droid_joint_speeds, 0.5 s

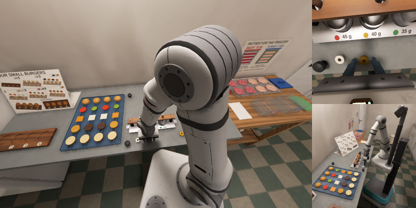R joints -60 20 144 0 16 39, 214 270 25, 0 1 -100, 37 -93 0, 48. Torso joints 539. Base. Head 15 52. Camera -3 169 684, 60 16 -78, 25 -97 0

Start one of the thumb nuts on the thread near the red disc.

[0.00, 0.04, 0.00, 0.00, -0.05, 0.00, 0.84, 0.000, 0.000, 0.000, 0.000, 0.00, 0.00]
